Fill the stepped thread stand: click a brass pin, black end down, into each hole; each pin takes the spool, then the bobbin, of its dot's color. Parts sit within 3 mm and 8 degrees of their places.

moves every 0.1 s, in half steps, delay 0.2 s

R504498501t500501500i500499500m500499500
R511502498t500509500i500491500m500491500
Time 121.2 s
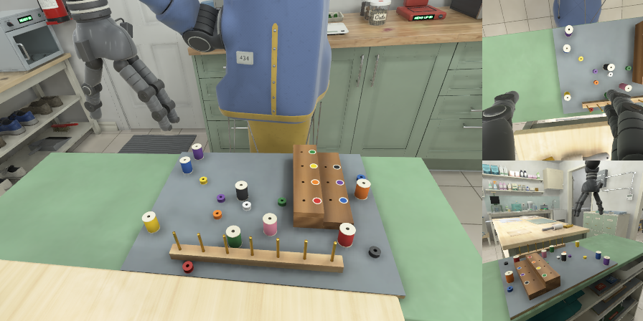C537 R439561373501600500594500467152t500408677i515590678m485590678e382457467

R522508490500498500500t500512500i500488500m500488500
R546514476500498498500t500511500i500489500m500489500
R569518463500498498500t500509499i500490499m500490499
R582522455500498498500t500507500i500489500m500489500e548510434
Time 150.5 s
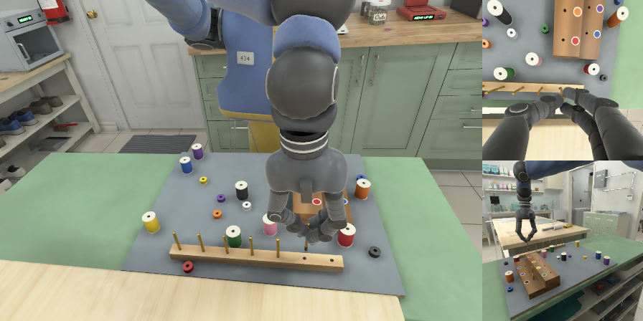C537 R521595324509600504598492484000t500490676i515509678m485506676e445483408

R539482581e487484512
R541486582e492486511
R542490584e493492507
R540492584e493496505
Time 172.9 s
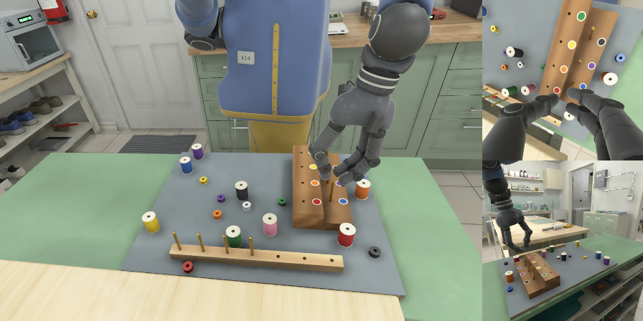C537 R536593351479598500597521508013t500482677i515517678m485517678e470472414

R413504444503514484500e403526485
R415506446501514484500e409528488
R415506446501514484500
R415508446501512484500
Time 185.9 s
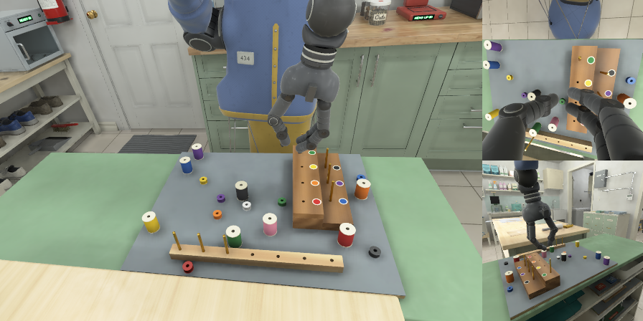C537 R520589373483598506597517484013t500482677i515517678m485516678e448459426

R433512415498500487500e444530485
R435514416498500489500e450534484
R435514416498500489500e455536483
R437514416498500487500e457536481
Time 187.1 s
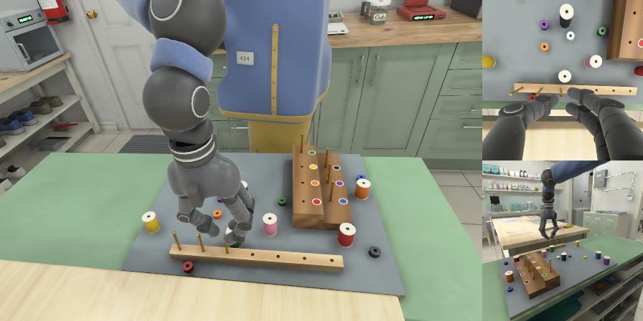C537 R482601326508599506598493484013t500482677i515517678m485516678e422480416

R504514503e497510493
R502506502
hold
hold
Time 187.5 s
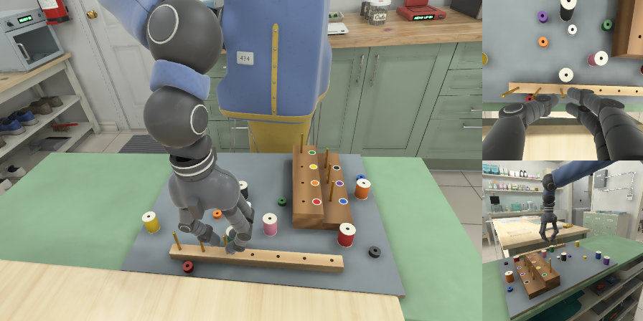C537 R482605326509600505598492484013t500482677i515517678m485516678e421481415

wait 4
R502498500t500505500i500495500m500496501
hold
Rt500505500i500494500m500496500
R502498500t500505500i500494500m500494500
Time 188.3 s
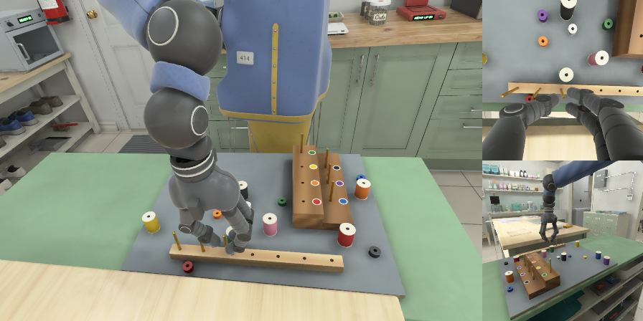C537 R482605326509600505598492484007t500485677i515514678m485514678e421481415

Rt500505500i500494500m500494500
Rt500505500
Rt500503499i500498499m500499499
Rt500505497i500496497m500498498
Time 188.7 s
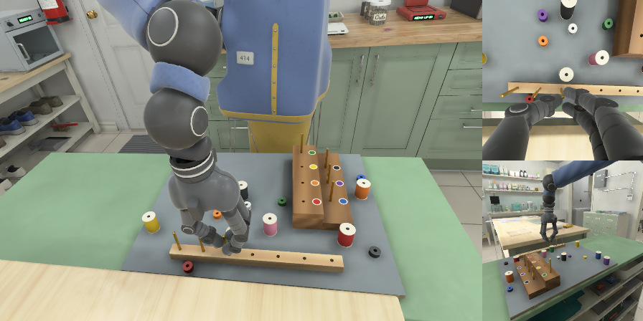C537 R482605326509600505598492484000t500489677i515510679m485508679e421481415

Ri500495497
Rt500506498i500493498m500496499
Ri500493498
hold
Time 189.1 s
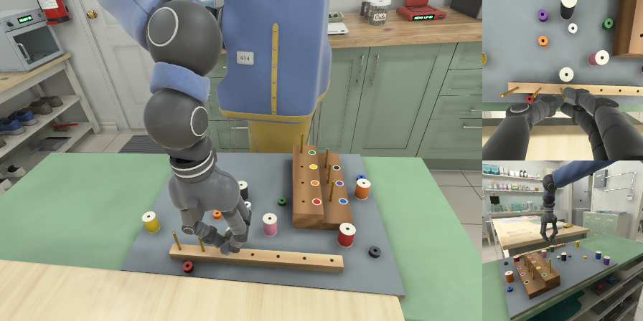C537 R482606326509600505598492484000t500491676i515510678m485506677e421481415

Ri500493497
R502494502
R502488502
R502476500
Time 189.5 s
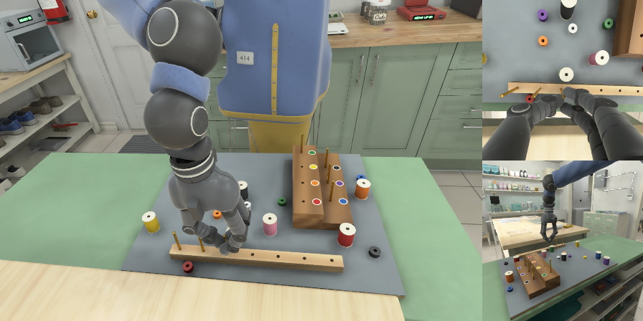C537 R482605326509600505598492484000t500491677i515509679m485505677e421481415

R502462500
R509454508
R517452518
R530456533e509474516
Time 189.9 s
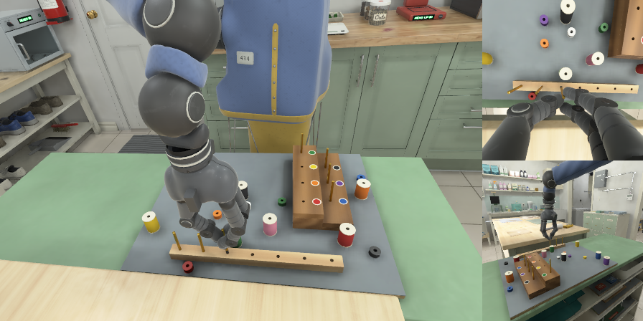C537 R483598326509600505598492484000t500491677i515509678m485505677e422478417

R547466552e505474517
R562470567e501478516
R565476574e499484514
R567480575e502488511
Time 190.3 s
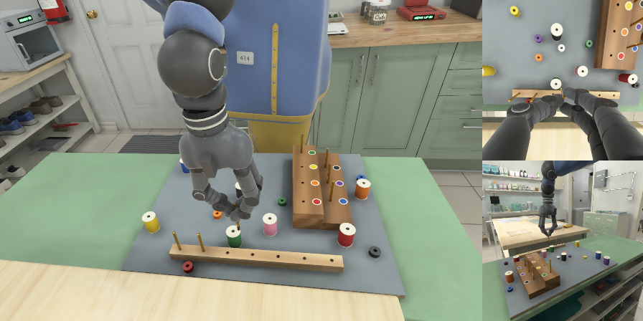C537 R492590337509600504598492484000t500491677i515509678m485505677e422471422

R569482575e502488509
R568484577e505490505
R566486576e507492504
R568486577e510494502
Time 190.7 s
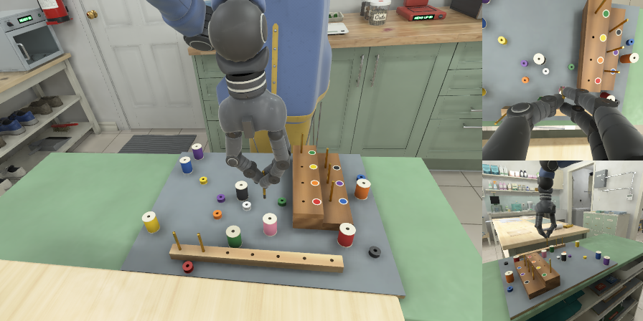C537 R507587353508600504598492484000t500491677i515509678m485505677e423467425

R569486575e514494501
R565488572e516494499
R560490565
R549494553
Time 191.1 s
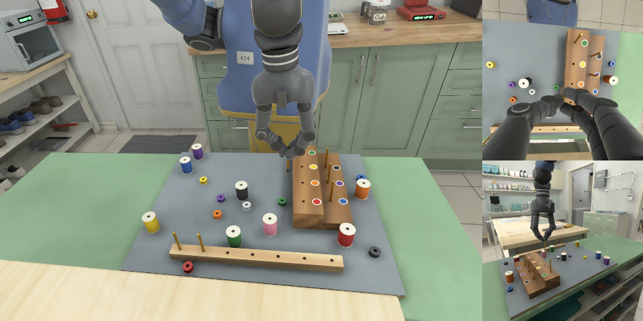C537 R521584369508600504598493484000t500491677i515509678m485505677e426464427

R534498535
R518504520
R509512508
R504514503
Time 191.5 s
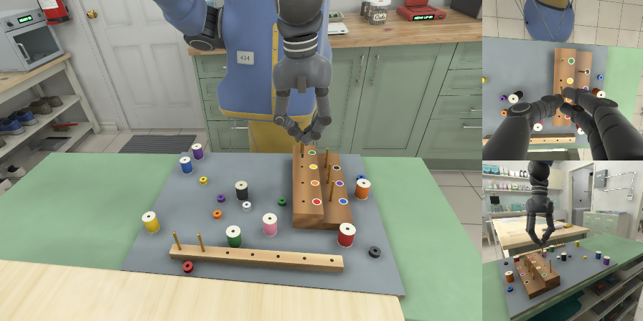C537 R529584378509600504598492484000t500491677i515509678m485505677e428464426

R502508500
R502502502
hold
hold
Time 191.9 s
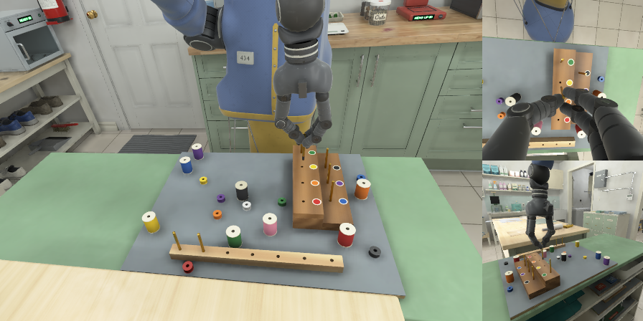C537 R529586378509599505598492484000t500491677i515509678m485505677e428466424

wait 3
R503510507
R502522513e499508494
R502526511
R503522505
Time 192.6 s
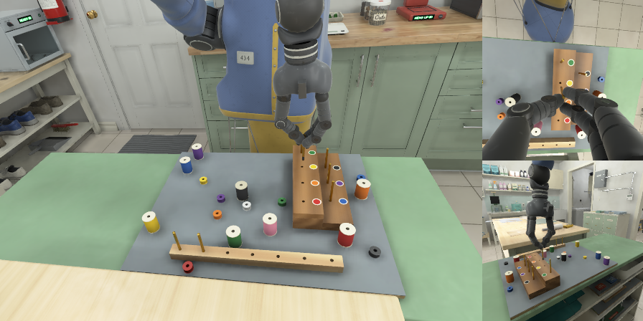C537 R529588379509599505598492484000t500491677i515509678m485505677e428467424

R502518502
R502514502
hold
hold
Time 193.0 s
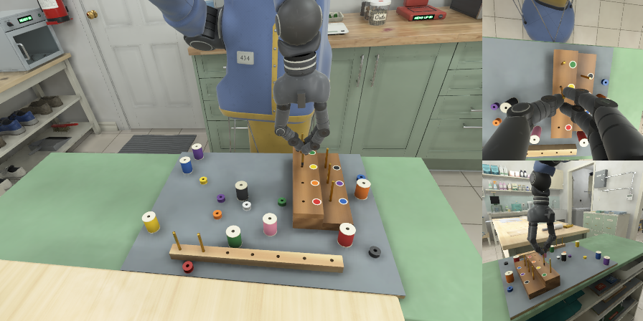C537 R529593380509599505598492484000t500491677i515509678m485505677e427469422

R502498500
hold
hold
hold
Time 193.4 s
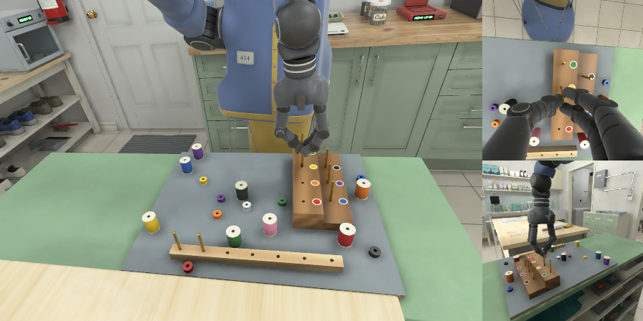C537 R529594380509599505598492484000t500491677i515509678m485505677e427469422

R504504501t500508496i500490496m500496498
R504508501500500502500t500512494i500487495m500493497
R504510503m500493496
R502510502
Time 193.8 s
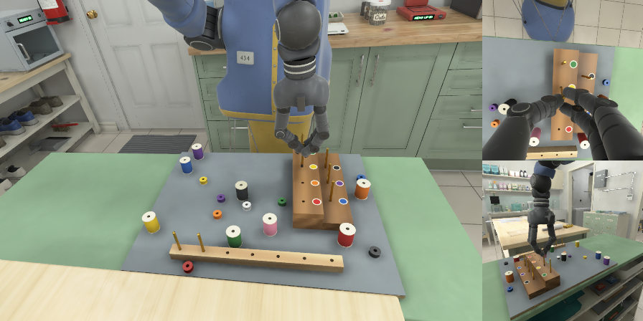C537 R529595380508600505598492484000t500492676i515509678m485505677e428469421

R502508500i500487494m500494497
R502506500
hold
hold
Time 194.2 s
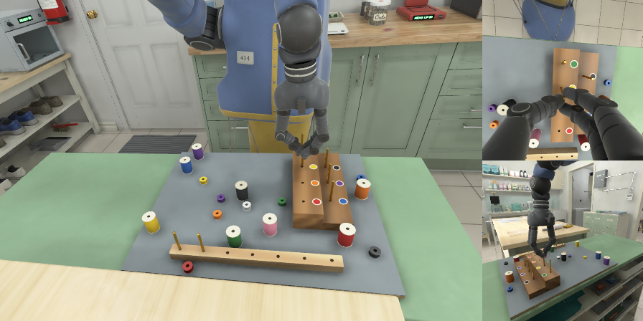C537 R529596380508600505598493484000t500492676i515509678m485504676e428470421

Rt500508496i500490496m500496498
R502502502t500503499i500496499m500498499
R502500502t500499500i500501500m500501500
R502498502499500504500t500498500i500502500m500502500
R504492503499500514500t500497500i500503500m500503500
R508484502499500524500t500496500i500504500m500505500
R516478501500500533500t500491500i500507499m500509501e627450517
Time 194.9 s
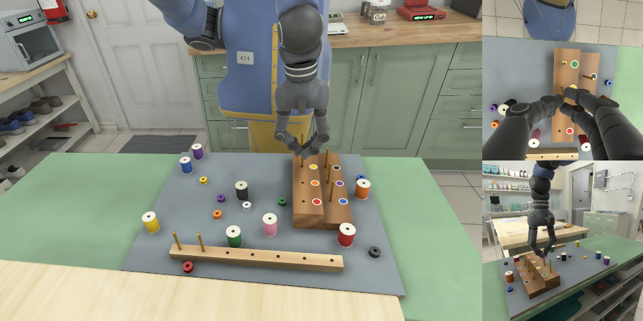C537 R529595380504600505599497484000t500490676i515512678m485506676e432468421

R518478504499498536500i500505499m500509501e644452523
R514482503498498532500t500495501i500503500
R510488502500500522500m500504501
R504494503500500512500
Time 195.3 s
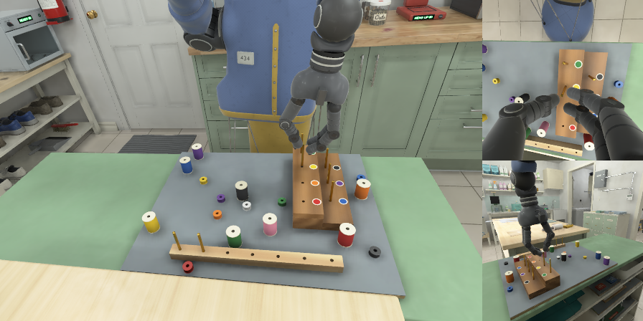C537 R531591380480598504597520484011t500482676i515517678m485515677e459459425

hold
hold
hold
hold
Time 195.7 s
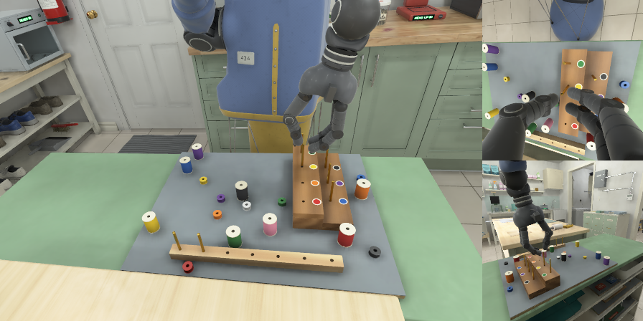C537 R531591380475597504596525484012t500482677i515517678m485516678e465458426

R509500504500500502500m500501500
R517500505501500506500
R519502506501500506500
R516504503499500506500
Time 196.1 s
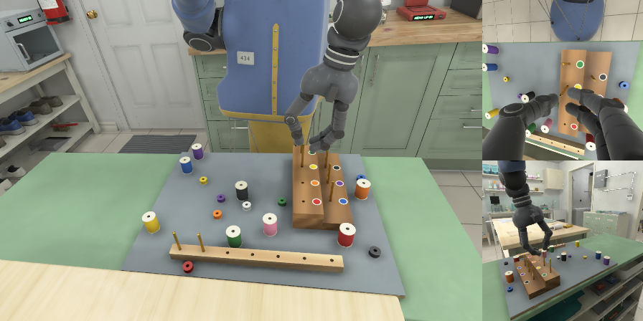C537 R533591380473596505595527485013t500482677i515517678m485517678e469458426

R508506502
R502508502
R500508502
R500512502
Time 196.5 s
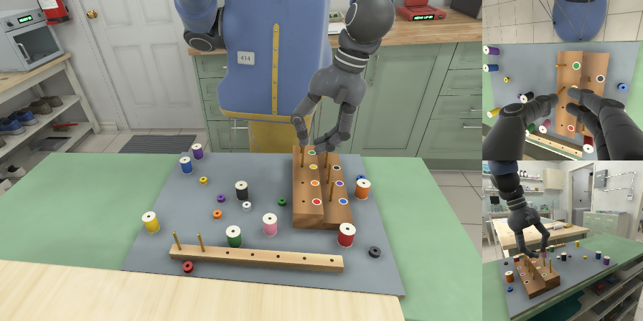C537 R535592381471596504594530484013t500482677i515517678m485517678e473458426

R500514502
R500514502t500499500
R502510502
R502510502
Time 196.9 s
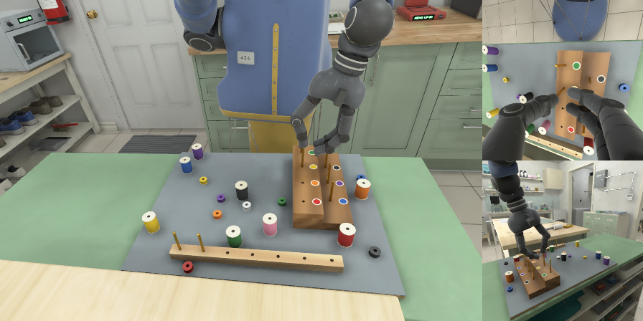C537 R534594381470595504594530484013t500482676i515517678m485517678e473459425

hold
Rt500500501
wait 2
R499500504
R499490504
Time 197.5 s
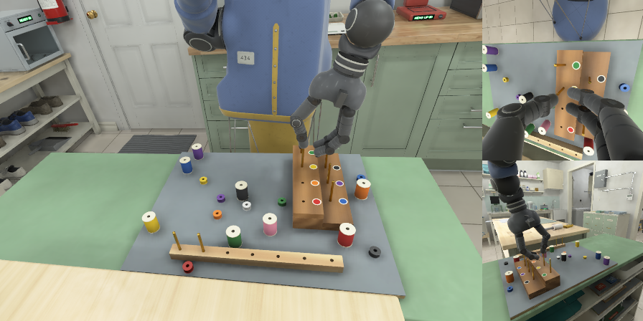C537 R535594380470595504594530484014t500481676i515517678m485517678e474460425

R500476502t500501501e498486512
R500462500
R491466494501500496500
R475482483501500494500
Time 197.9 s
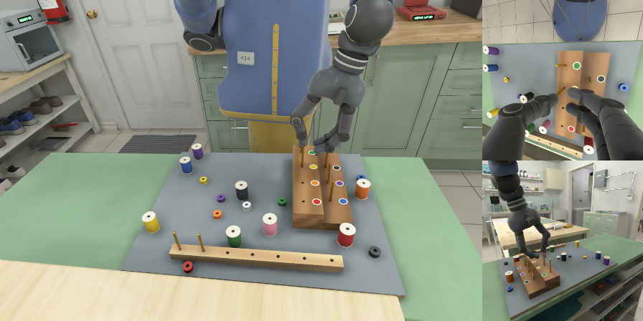C537 R534590380471595504594530484013t500481677i515517678m485517678e473456428

R453496462500500490500t500500499
R437502449500500488500
R426504440500500488500e420512490
R423508438498500489500e424514493
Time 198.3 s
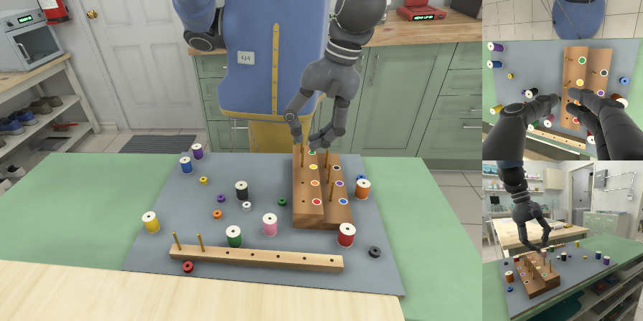C537 R527587374476597505596524485013t500482677i515517678m485517678e460457426

R423508438498500489500e422518491
R423508438500500488500e425522489
R421512435500500488500e429526490
R423514436498500487500e433528491
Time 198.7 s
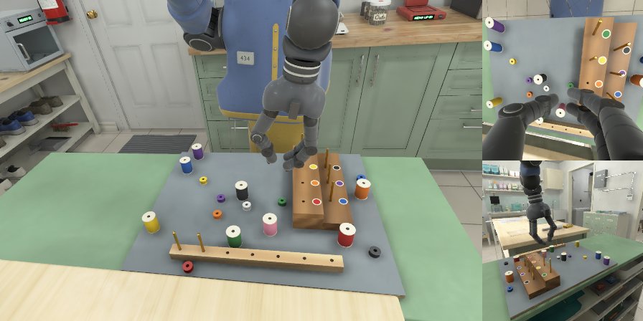C537 R510589360485599505598515485013t500482676i515517678m485517678e443461425

R423512436498502489500
R425512436498502489500
R425514438498500489500
R423516438498500489500e449534490
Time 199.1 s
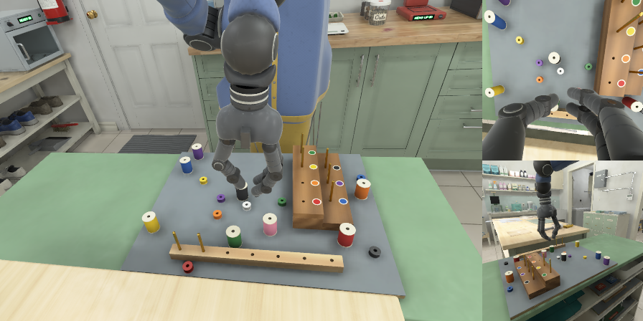C537 R492593346495600505598506484013t500482676i515517678m485517678e429467423

R430514441498500487500e457532491
R439516447498500487500
R456518463498500491500
R472522478499500494500
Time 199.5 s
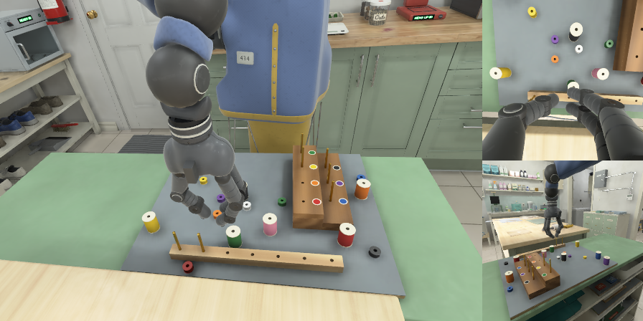C537 R475597332504600505599497484013t500482676i515517678m485517678e419474422

R489526492
R500526498498500500500
R504520501
R502512500
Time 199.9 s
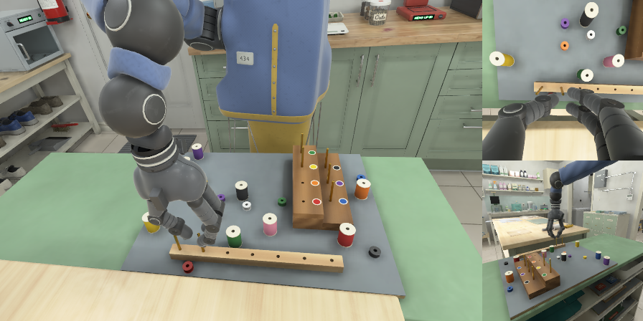C537 R470603328508599505598492484013t500482676i515517678m485517678e414479420

R502506502
hold
hold
R502498500
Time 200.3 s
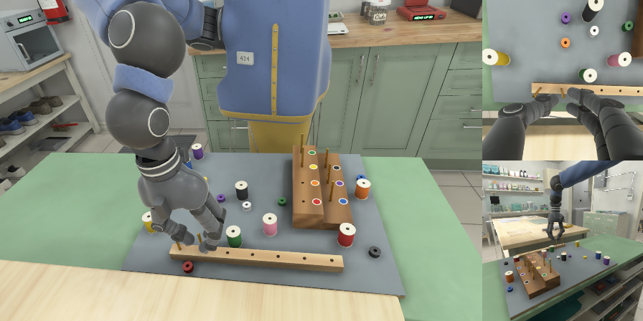C537 R470606328508600505598492484013t500482676i515517678m485517678e414480419

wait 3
Rt500504500i500495500m500496500
R504498501
Rt500504500i500495500m500496500
Rt500504500i500494500m500496500
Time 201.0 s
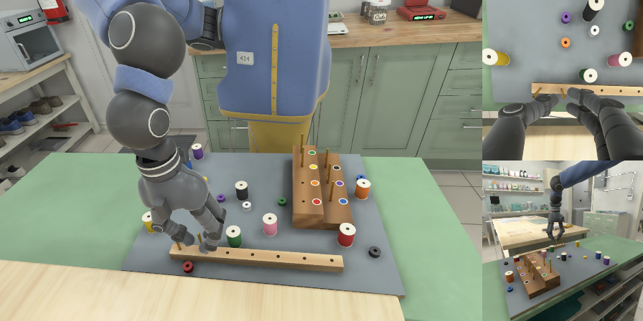C537 R470606328508600505598492484010t500483676i515515678m485516678e414480419

Rt500504500i500495500m500496500
Rt500504500i500495499m500496500
Rt500504500m500495500
Rt500501500m500499500
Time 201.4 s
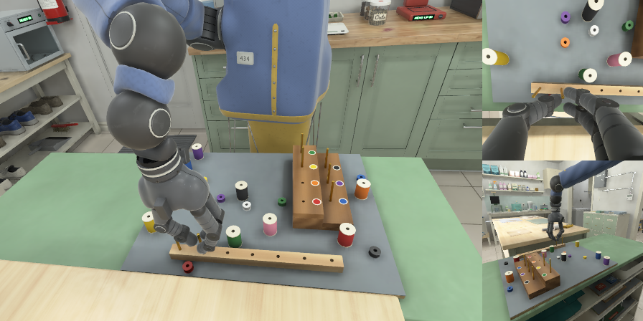C537 R470606328508600505598492484000t500488676i515510679m485511678e414480419

Rt500503498i500496498m500499499
Rt500504498i500494498m500499499
Ri500495498m500498499
Rt500505498i500494498m500498499
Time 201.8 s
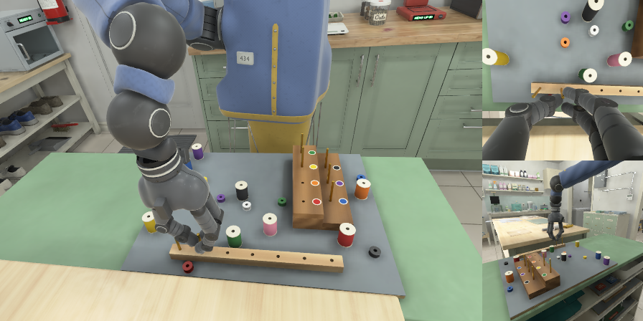C537 R470606328508600505598492484000t500489676i515509678m485508677e414480419

Rm500498499
hold
hold
R502490500
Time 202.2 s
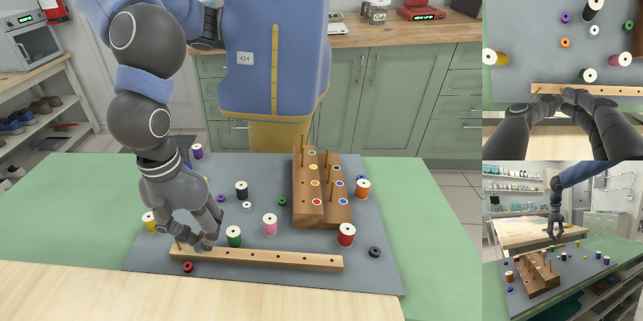C537 R470606328508600505598492484000t500490676i515509678m485506676e414480419

R502480500
R504466503e507484507
R505454503e510478510
R515456509e511482508
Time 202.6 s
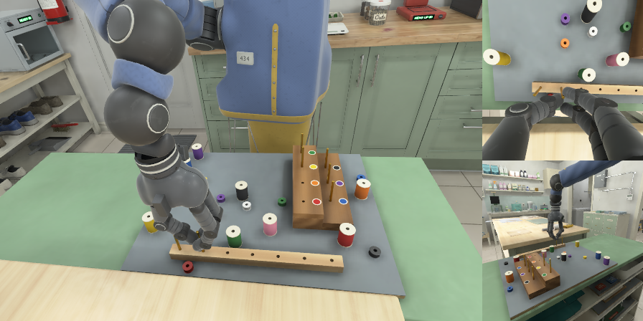C537 R470602328508600505598492484000t500490676i515509678m485506676e414478420

R525466517e511486506
R547470530e511486506
R567474542e513486505
R578478550e516488503
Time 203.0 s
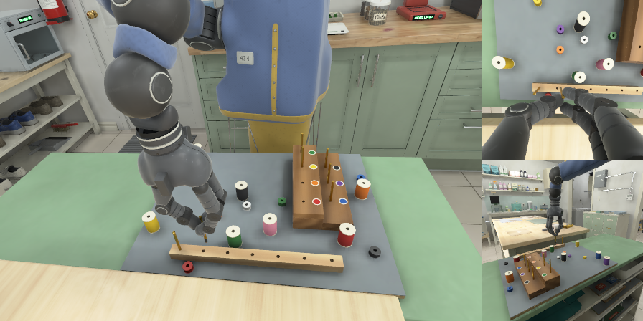C537 R476594331509600504598492484000t500490676i515509678m485506676e416473423

R582478551e518488502
R583478553e520490500
R581480553e520492500
R579482553e521494498
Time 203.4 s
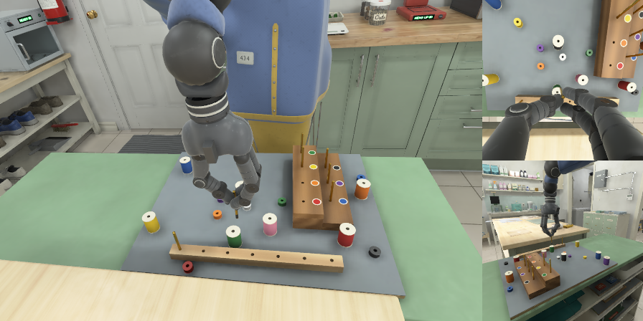C537 R493590342508600504598493484000t500490676i515509678m485506676e420469424

R580482551e523494496
R582482551e525494495
R582484551e528496493
R576486548e528496493
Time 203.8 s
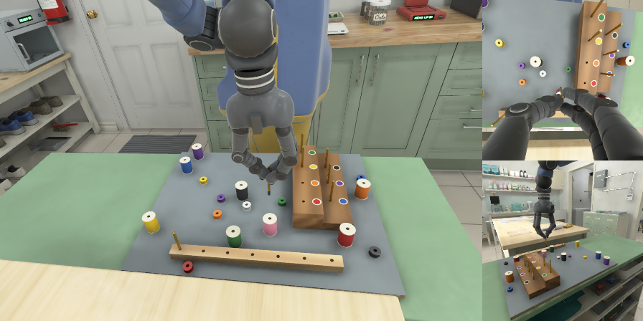C537 R511586353508600504598493484000t500490676i515509678m485506676e426466425

R567488544e526498493
R549490532e518500493
R531496520e509504494
R516506509
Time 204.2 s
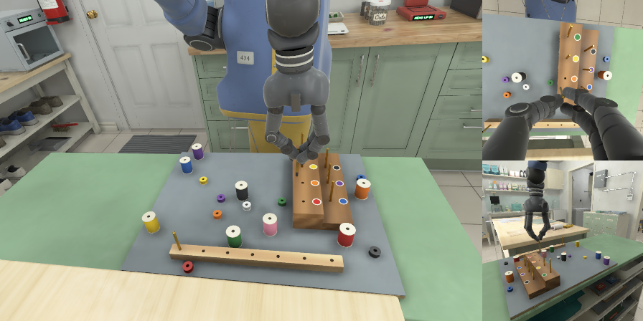C537 R525584362508600504598493484000t500490676i515509678m485506676e432465424

R507514504
R502512500
R502506500
hold
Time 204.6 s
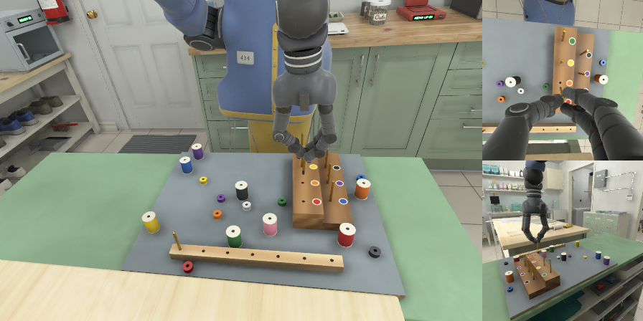C537 R526586363508600505598492484000t500490676i515509678m485506676e433466422

hold
hold
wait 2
R502510509
R503522515
